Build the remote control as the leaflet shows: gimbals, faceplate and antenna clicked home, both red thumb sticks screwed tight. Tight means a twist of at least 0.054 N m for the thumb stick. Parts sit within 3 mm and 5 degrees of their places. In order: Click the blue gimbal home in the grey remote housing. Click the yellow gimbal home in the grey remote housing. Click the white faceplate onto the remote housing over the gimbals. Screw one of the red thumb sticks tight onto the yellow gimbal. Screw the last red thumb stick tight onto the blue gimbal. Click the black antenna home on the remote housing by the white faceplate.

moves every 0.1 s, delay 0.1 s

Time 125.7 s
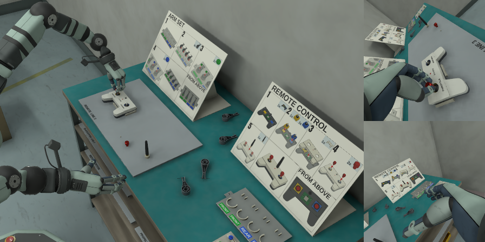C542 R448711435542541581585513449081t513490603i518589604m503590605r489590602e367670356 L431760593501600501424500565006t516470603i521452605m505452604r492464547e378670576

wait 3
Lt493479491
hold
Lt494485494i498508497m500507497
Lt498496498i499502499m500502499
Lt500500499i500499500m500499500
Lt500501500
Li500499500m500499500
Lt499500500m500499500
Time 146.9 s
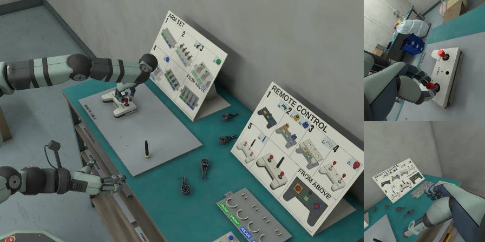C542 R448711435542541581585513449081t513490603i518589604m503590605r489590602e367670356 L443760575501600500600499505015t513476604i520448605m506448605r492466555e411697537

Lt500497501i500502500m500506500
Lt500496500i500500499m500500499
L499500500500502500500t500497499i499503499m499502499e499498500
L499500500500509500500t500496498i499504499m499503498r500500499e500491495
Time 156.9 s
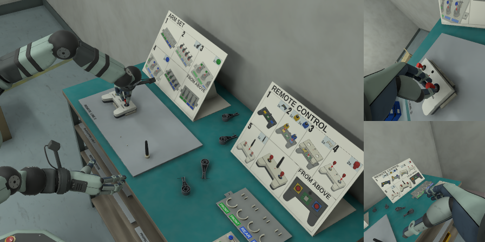C542 R448711434542541581585513449081t513490603i518589604m503590605r489590602e367670356 L443760575500600500541500409010t513473605i520451606m505450605r492466552e403667529

L499500501499544499500e486476497
L499500501499544500500
L498501501500543500500
L498501501500543499500
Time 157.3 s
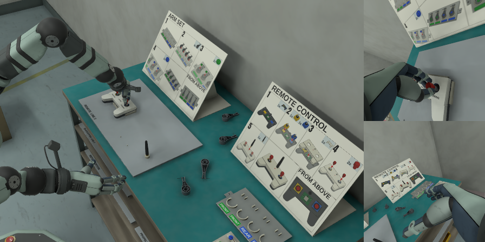C542 R448711434542541581585513449081t513490603i518589604m503590605r489590602e367670356 L443760575500600500478500402010t513473605i520450606m505450605r492466552e397658529

L498501501499544499500e484486528
L498501501499544500500
L498501501500544500500
L498501501500543499500
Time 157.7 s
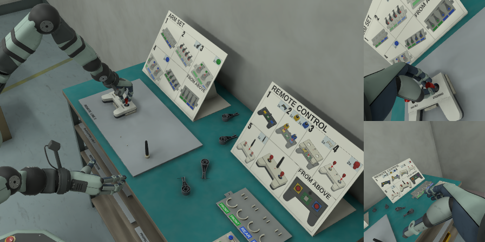C542 R448711435542541581585513449081t513490603i518589604m503590605r489590602e367670356 L442760575500600500424500435010t513473605i520450606m505450605r492466552e390653541

L499501501499543499500
L499501501499544500500
L499500501500545500500
L499500501500545500500
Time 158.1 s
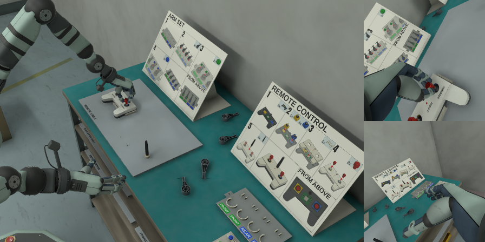C542 R448711435542541581585513449081t513490603i518589604m503590605r489590602e367670356 L442760576501600500400501492010t512473605i520450606m505450605r492466552e384655557

L499500501500544500500
L499500500500544499500
L498500500499544499500
L498500501499544500500
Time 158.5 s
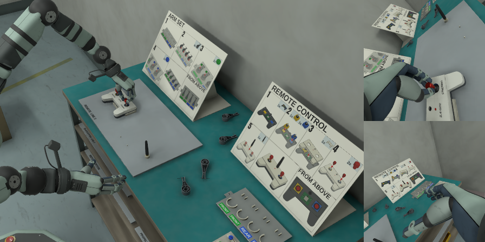C542 R448711435542541581585513449081t513490603i518589604m503590605r489590602e367670356 L442760575501600500415501553010t512473605i520450606m505450605r492466552e384664566

L499500500500544500500
L499500499500543500500
L499500499500543500500
L499500499500544500500
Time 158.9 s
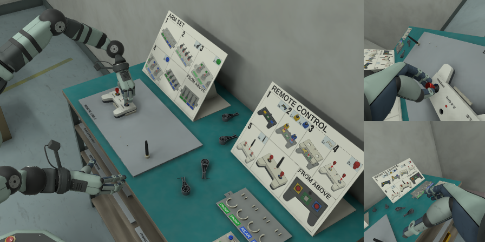C542 R448711435542541581585513449081t513490603i518589604m503590605r489590602e367670356 L443760575500600500464500593010t512473605i520451606m505450605r492466552e387678572

L499500500500544499500
L499500501500543499500e507545505
L499499501500543500500
L499499499500541501500
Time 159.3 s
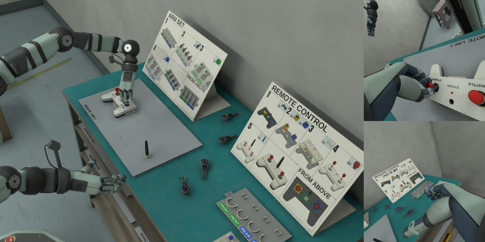C542 R448711435542541581585513449081t513490603i518589604m503590605r489590602e367670356 L443760576501600500527500596010t512472605i520450606m505450606r492466552e390696574

L499499498500534501500
L499499498500525500500
L498499499500514500500
L498499499
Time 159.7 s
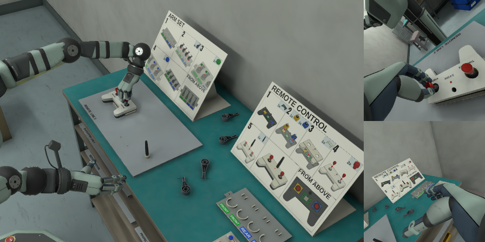C542 R448711435542541581585513449081t513490603i518589604m503590605r489590602e367670356 L443760575501600500561500580010t512473605i520450606m505450606r492466552e395701569

hold
hold
L499499499500501500500t501498499i500503499m500501499e502497498
L499499499500504500500t500499500i500499500m500499500e503496496
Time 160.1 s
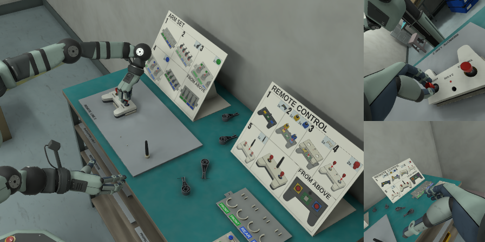C542 R448711435542541581585513449081t513490603i518589604m503590605r489590602e367670356 L443761575500600500562500579010t512473605i520450606m505450605r492466552e395700569

L498499499500505500500t500501500e503498496
Lm500499500e503499499
L498499500500492500500t500501500i500499500m500499500
L499498500500479500500t500501500i500498500m500498500
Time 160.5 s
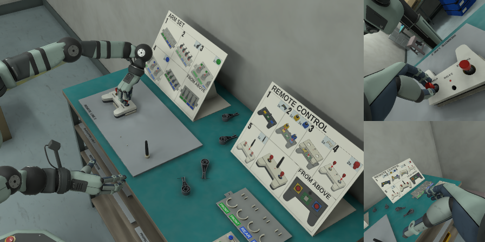C542 R448711435542541581585513449081t513490603i518589604m503590605r489590602e367670356 L443761575500600500562500579013t512474605i520449606m505449605r492466552e395699569

L498498500501464499500t500505500i500495500m500495500
L498499500501452500500i499493499m500494500r500500501
L498499498500447500500i500495499r500500502
L498499498499447500500t500501500m500498500
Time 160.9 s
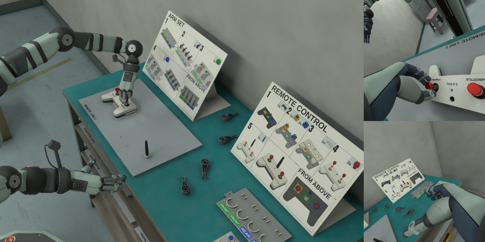C542 R448711435542541581585513449081t513490603i518589604m503590605r489590602e367670356 L442761576500600501504499600023t512479605i520443606m505443605r492466553e388688575

L499498498499446499500r500500502
L499499500500446500500e483453492
L498499500501446500500i500501500
L498500500501446500500
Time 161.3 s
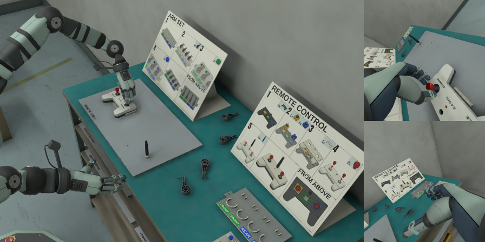C542 R448711435542541581585513449081t513490603i518589604m503590605r489590602e367670356 L442760576500600500432500573024t512479605i520442605m505442605r492466555e381668572

L498500500500446500500
L499500499500447500500
L499500499501447501500e505478472
L500499499501446501500
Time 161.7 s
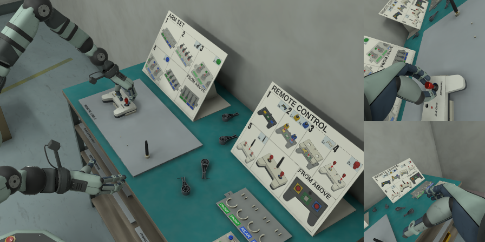C542 R448711435542541581585513449081t513490603i518589604m503590605r489590602e367670356 L442760576500600500400500504023t512479605i520443605m505442605r492466555e379657564

L500499499501446500500
L499499499501446500500
L499500500500446500500
L500499500501445500500
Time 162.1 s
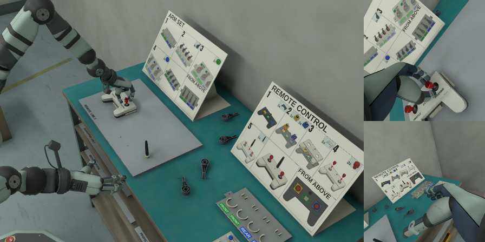C542 R448711434542541581585513449081t513490603i518589604m503590605r489590602e367670356 L442760576500600499426500432023t512479605i520443605m505442605r492466555e388653547

L500499500501446500500
L500499500501445500500
L500500500500445500500
L500500500500445500500
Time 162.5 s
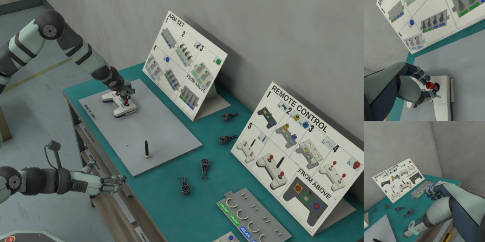C542 R448711434542541581585513449081t513490603i518589604m503590605r489590602e367670356 L442760575501600500496500400023t512479605i520443605m505442605r492466555e398660535

L499500500500446500500
L499500500500446501500
L499499500500446501500
L498499501500446501500
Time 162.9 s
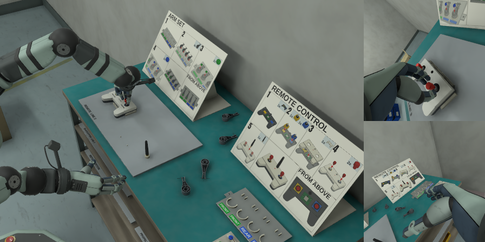C542 R448711434542541581585513449081t513490603i518589604m503590605r489590602e367670356 L442760575500600500568500427023t512479605i520443605m505442605r492466555e407676532

L499500500500446500500
L500500499500449499500e509553507
L500499498500458500500
L498498499499470500500e498517517
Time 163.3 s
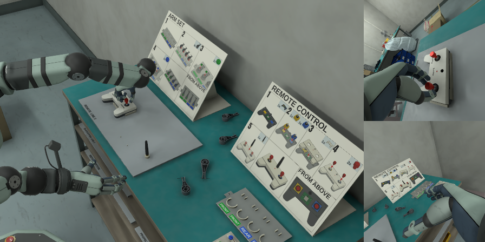C542 R448711435542541581585513449081t513490603i518589604m503590605r489590602e367670356 L443760575501600501599499490023t512479605i520443605m505442605r492466555e411696535

L497498499499484500500
hold
L499499500500499500500
hold
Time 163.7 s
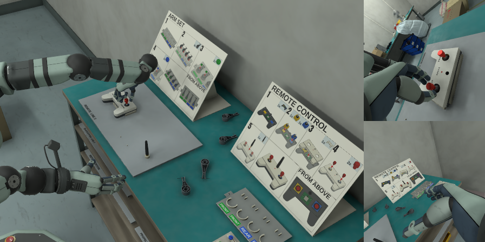C542 R448711434542541581585513449081t513490603i518589604m503590605r489590602e367670356 L443760575500600500600500505023t512479605i520443605m505442605r492466555e411697537

hold
Lt500497500i500502500m500502500
L499500500t500494500i500505500m500506500e501498501
Li500505500e501498501
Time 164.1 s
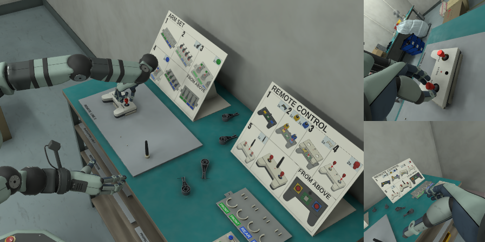C542 R448711435542541581585513449081t513490603i518589604m503590605r489590602e367670356 L443760575500600500600500505019t512476605i520445605m505444606r492466555e411697538

Lt500494500i500505500m500506500
Lt500495500i500505500m500506500
L499499500500502500500t500494500i500506500m500506500
L498499500500509500500t501497499i499502499m500502499
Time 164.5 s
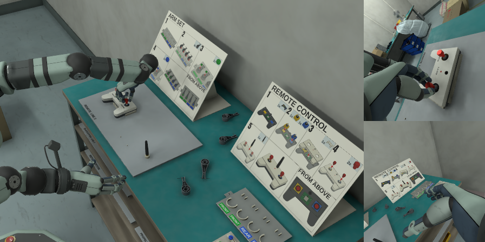C542 R448711435542541581585513449081t513490603i518589604m503590605r489590602e367670356 L443760575500600500600500504010t512472605i521449606m505450607r492466555e411696538

L498500499500518499500t501495498m500502498r500500499
L499500499500529499500r500500498
L499499499500538500500t500496498
L498499499500543500500r500500498
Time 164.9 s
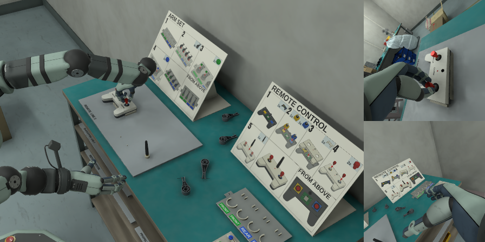C542 R448711434542541581585513449081t513490603i518589604m503590605r489590602e367670356 L443760575501600500594499466010t513472605i520448605m505449606r492466554e410687532

L498499500500544500500
L498499500500544500500e487462491
L498500500500544499500
L498500500500544499500
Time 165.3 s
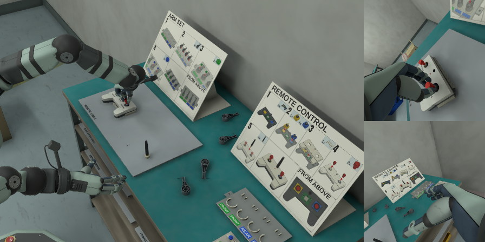C542 R448711434542541581585513449081t513490603i518589604m503590605r489590602e367670356 L443760575500600500554500416011t513472604i520449605m505450605r492466552e405671529

L499500501500543499500
L499500502500543500500t498496499r500499499
L499500501500543500500
L499500501500544499500
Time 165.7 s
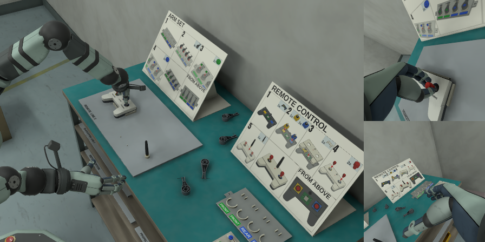C542 R448711434542541581585513449081t513490603i518589604m503590605r489590602e367670356 L443760575500600500494500400010t513472604i520449605m505450605r492465552e399660529

L498500501500544499500
L498500501500544499500
L499500501500543500500
L499500501499544500500
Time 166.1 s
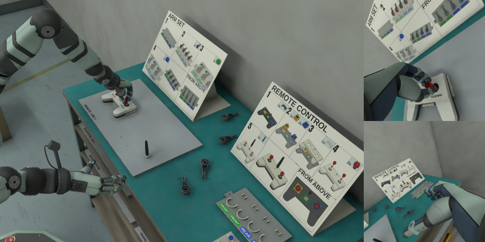C542 R448711434542541581585513449081t513490603i518589604m503590605r489590602e367670356 L442760575501600500436501423010t512472604i520449605m505450605r492465552e393654537

L499500501499544500500
L499500501500544499500
L499500501500544499500
L500500500500545500500
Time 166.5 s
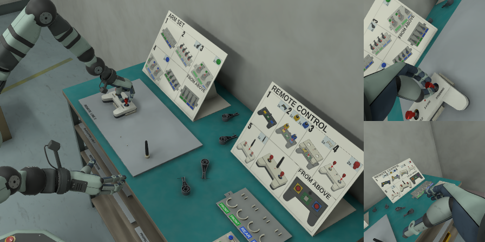C542 R448711435542541581585513449081t513490603i518589604m503590605r489590602e367670356 L442760576501600500403501476010t512472604i520449605m505450605r492465552e385654553

L500500500500545500500
L499500500500545500500
L499500500500544500500
L499500500500544500500
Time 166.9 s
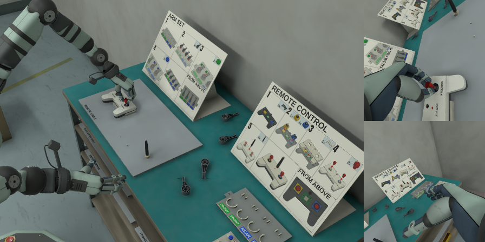C542 R448711435542541581585513449081t513490603i518589604m503590605r489590602e367670356 L442761576500600501408500539010t512472604i520449605m505450605r492465552e384661563

L499499500500544499500
L499499500499544499500
L500500499499544500500
L500500499500543500500
